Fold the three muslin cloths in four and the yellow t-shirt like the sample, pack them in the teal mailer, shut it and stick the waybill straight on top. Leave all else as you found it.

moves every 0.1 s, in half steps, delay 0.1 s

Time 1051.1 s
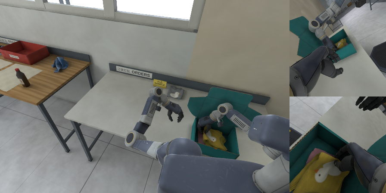C541 R611712403523596485409526531001t515541623i521556625m504557625r487553622l472555609e670661343 L557686408516598491404518521027t515474625i521432626m504432626r488431622l472430610e494676361

hold
R503500497
R505500497
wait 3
R502498498500500502500
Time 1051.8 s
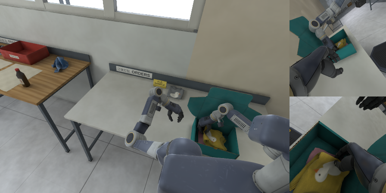C541 R612712403523596485409526531001t515541623i521556625m504557625r487553622l472555609e670661343 L557686408516598491404518521027t515474625i521432626m504432626r488431622l472430610e494676361

R500500498501500504500
R500504498503500505500
R500508498504500509500
R498510498505500513500
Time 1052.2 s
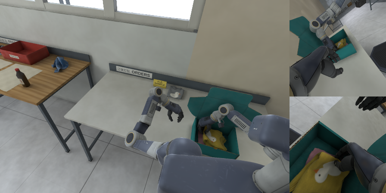C541 R611713403520597486408523532001t515541623i521556625m504557625r487553622l472555609e671662342 L557686408516598491404518521027t515474625i521432626m504432626r488431622l472430610e494676361

R496510499505500513500
R498510498505500513500
R500508498502500510500
R500504498502500508500
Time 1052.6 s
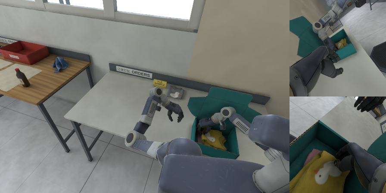C541 R610716403509599489406512532001t515541623i521556625m504557625r487553622l472555609e673668339 L557686408516598491404518521027t515474625i521432626m504432626r488431622l472430610e494676361

R500502498
R500500498
Re500492502
hold
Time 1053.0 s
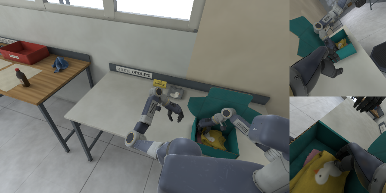C541 R610716404507599490406510532001t515541623i521556625m504557625r487553622l472555609e673669338 L557686408516598491404518521027t515474625i521432626m504432626r488431622l472430610e494676361

hold
hold
R502498498500500502500
Rt500499500i500501500m500503500r500504500l500504501
R503498497503500503500t500490502i500507501m500508501r501507499l501508500
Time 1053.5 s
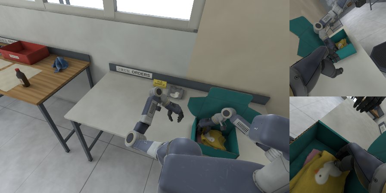C541 R610716404507599490406510532001t515541623i521556625m504557625r487553622l472555609e673668338 L557686408516598491404518521027t515474625i521432626m504432626r488431622l472430610e494676361

R503496495504500507500t500485502i500511501m500511501r501512500l500515500
R503496495504500507500t500485501i500511500r501509500l500511500
R503496495502500508500t500492500i500506500r500509500l500508500
R503498497502500508500t500497500
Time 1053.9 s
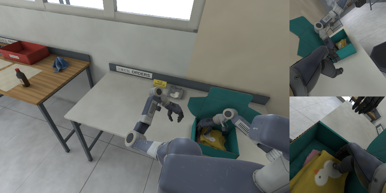C541 R610715403503600492406506533023t515528624i521566625m504567626r488563622l473568609e675669337 L557686408516598491404518521027t515474625i521432626m504432626r488431622l472430610e494676361

R503498497503500505500
R503498497503500503500
R502498498501500504500
hold
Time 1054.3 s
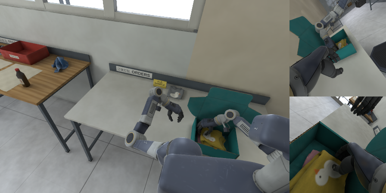C541 R611715403498600494405501533028t515525624i521568625m504568626r488568621l473571609e676671335 L557686408516598491404518521027t515474625i521432626m504432626r488431622l472430610e494676361

hold
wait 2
R500496498500500502500
R498492498501500504500
R496486499504500507500
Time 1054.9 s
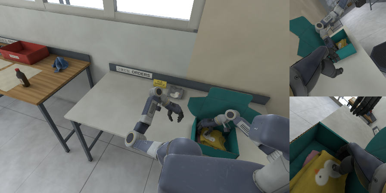C541 R610715403497600494405499533028t515525624i521568625m504568626r488568621l473571609e676671335 L557686408516598491404518521027t515474625i521432626m504432626r488431622l472430610e494676361

R496482499504500509500
R498478498505500511500
R500474498505500511500
R501470496
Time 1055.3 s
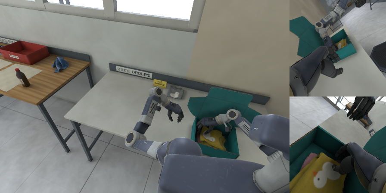C541 R609712404491599496406492532028t515525624i521568625m504568626r488568621l473571609e676673333 L557686408516598491404518521027t515474625i521432626m504432626r488431622l472430610e494676361

R501468494500502502500
R503466495
R505466493500502500500e511482504
R506468490500504500500
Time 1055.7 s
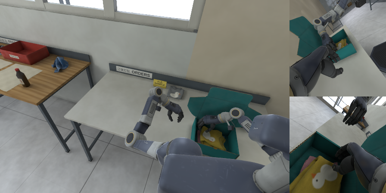C541 R609705404488599497406489533028t515525624i521568625m504568626r488568621l473571609e678672333 L557686408516598491404518521027t515474625i521432626m504432626r488431622l472430610e494676361

R508470492500504498500
R508470490500506498500
R510472488500508498500
R512472487500508498500
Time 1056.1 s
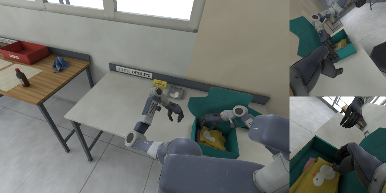C541 R610698402489599498407490537028t515525624i521568625m504568626r488568621l473571609e681668333 L557686408516598491404518521027t515474625i521432626m504432626r488431622l472430610e494676361

R513472485500508500500
R515474482500508500500
R517476482500508498500
R518476480500508498500
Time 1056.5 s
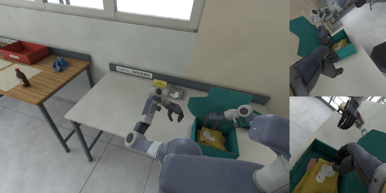C541 R613692399489599498410491543028t515525624i521568625m504568626r488568621l473571609e685667330 L557686408516598491404518521027t515474625i521432626m504432626r488431622l472430610e494676361

R518478480500508498500
R518480482500508498500e520488487
R517482482502506498500
R511486485
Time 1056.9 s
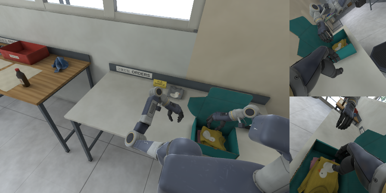C541 R617688396491600499413493548028t515525624i521568625m504568626r488568621l473571609e688665328 L557686408516598491404518521027t515474625i521432626m504432626r488431622l472430610e494676361

R510492490500502500500
R505496493
R501498496
hold
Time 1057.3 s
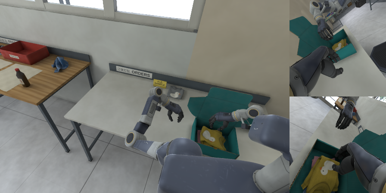C541 R619686394491600499413493550028t515525624i521568625m504568626r488568621l473571609e690665326 L557686408516598491404518521027t515474625i521432626m504432626r488431622l472430610e494676361

hold
Rt504502500i500505501m500501500
Rt528515497i501523500m500512503r499506502l499501500
Rt547535485i503550491m500544502r498518503l496511499
Rt547552468i504560479m500563492r497549496l492524496
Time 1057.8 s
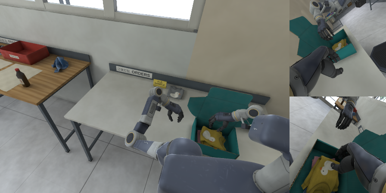C541 R619686394491600499413493550031t531532624i522581626m504574628r487571622l472571609e690665326 L557686408516598491404518521027t515474625i521432626m504432626r488431622l472430610e494676361

Rt522560457i504551473m501569475r496563481l490540485
Rt495550462i502526482r496556473l492538481
Rt490528477r498531478
Rt493508494i501500500m500504496
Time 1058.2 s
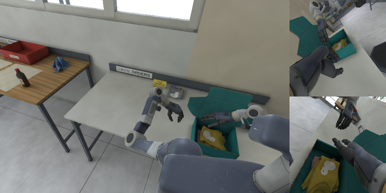C541 R619686394491600499413493550032t565597578i526639601m504649607r483638604l462614594e690665326 L557686408516598491404518521027t515474625i521432626m504432626r488431622l472430610e494676361

Rt499496506i501493507m500477515r500493506l500501499
Rt493488514i503486512m500420516r503451523l502477513
Rt483483517i502475517m501393478r506405503l511435507
Rt475482514i502480513m501417443r507405456l516421475
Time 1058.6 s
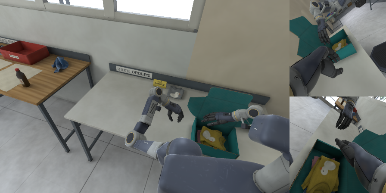C541 R619686394491600499413493550000t553591589i528626613m504575621r485595621l465593603e690665326 L557686408516598491404518521027t515474625i521432626m504432626r488431622l472430610e494676361

Rt479490505i501486507r505441442l512444454
Rt488496499i500493503l507481458
Rt497498499m500501493l503500481
Rt500497501m500500498r500501494l501501493
